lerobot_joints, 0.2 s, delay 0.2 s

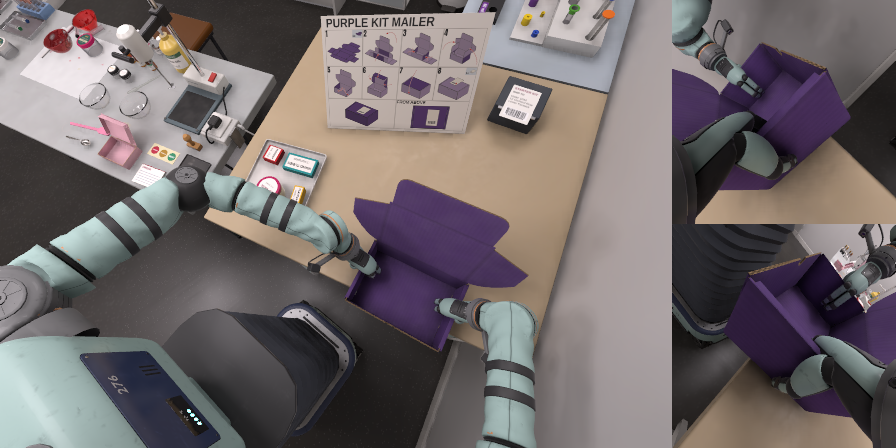R joints 48 52 -57 65 124 -81 -66, 480 -298 817, 3 -17 -98, -16 97 -17, 6, tips 12 36 103, 17 55 104, 4 54 105. L joints 70 22 -85 77 88 -46 3, 437 -65 835, -2 8 -100, -21 97 8, 4, tips 13 -34 102, 18 -50 104, 4 -51 103. Torso joints 307. Base. Camera 346 -177 1623, 17 29 -94, 62 -77 -13
{"right_j1.pos": 48.2, "right_j2.pos": 51.6, "right_j3.pos": -57.3, "right_j4.pos": 65.2, "right_j5.pos": 124.1, "right_j6.pos": -80.7, "right_j7.pos": -66.1, "right_grip.pos": 7, "right_thumb_x.pos": 12.3, "right_thumb_y.pos": 36.2, "right_thumb_z.pos": 103.4, "right_index_x.pos": 17.0, "right_index_y.pos": 55.3, "right_index_z.pos": 104.3, "right_middle_x.pos": 3.6, "right_middle_y.pos": 53.5, "right_middle_z.pos": 104.6, "left_j1.pos": 69.5, "left_j2.pos": 21.7, "left_j3.pos": -84.8, "left_j4.pos": 77.1, "left_j5.pos": 88.4, "left_j6.pos": -45.9, "left_j7.pos": 3.1, "left_grip.pos": 5, "left_thumb_x.pos": 12.8, "left_thumb_y.pos": -33.5, "left_thumb_z.pos": 102.3, "left_index_x.pos": 17.5, "left_index_y.pos": -49.8, "left_index_z.pos": 103.9, "left_middle_x.pos": 3.9, "left_middle_y.pos": -51.0, "left_middle_z.pos": 102.7, "t1.pos": 306.6, "forward.pos": 0.0, "left.pos": 0.0, "turn_left.pos": 0.0}

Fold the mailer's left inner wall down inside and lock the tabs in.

{"right_j1.pos": 47.8, "right_j2.pos": 49.9, "right_j3.pos": -57.5, "right_j4.pos": 62.0, "right_j5.pos": 123.9, "right_j6.pos": -80.7, "right_j7.pos": -67.8, "right_grip.pos": 0, "right_thumb_x.pos": 13.7, "right_thumb_y.pos": 49.5, "right_thumb_z.pos": 98.1, "right_index_x.pos": 17.0, "right_index_y.pos": 55.0, "right_index_z.pos": 104.2, "right_middle_x.pos": 3.8, "right_middle_y.pos": 45.9, "right_middle_z.pos": 102.7, "left_j1.pos": 70.1, "left_j2.pos": 17.5, "left_j3.pos": -86.4, "left_j4.pos": 70.7, "left_j5.pos": 91.0, "left_j6.pos": -49.6, "left_j7.pos": 2.6, "left_grip.pos": 0, "left_thumb_x.pos": 14.0, "left_thumb_y.pos": -43.1, "left_thumb_z.pos": 98.8, "left_index_x.pos": 16.9, "left_index_y.pos": -40.8, "left_index_z.pos": 101.4, "left_middle_x.pos": 3.8, "left_middle_y.pos": -49.7, "left_middle_z.pos": 102.9, "t1.pos": 305.3, "forward.pos": 0.0, "left.pos": 0.0, "turn_left.pos": 0.0}
